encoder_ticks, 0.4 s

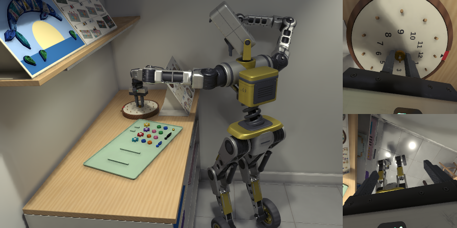R joints 138 46 -107 108 -54 98 -120, 359 -185 302, 0 0 -100, 0 -100 0, 110. L joints 101 60 -117 68 -78 76 141, 492 467 46, 0 0 -100, 70 72 0, 24. Torso joints 387. Base. Camera -1215 955 823, 83 -34 -44, -41 -91 -7
3616,2570,830,3281,1438,3158,683,110,3195,2734,713,2824,1158,2908,3653,24,387,0,0,2048

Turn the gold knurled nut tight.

3615,2570,829,3283,1437,3156,683,110,3182,2738,732,2826,1147,2911,3079,21,388,0,0,2048
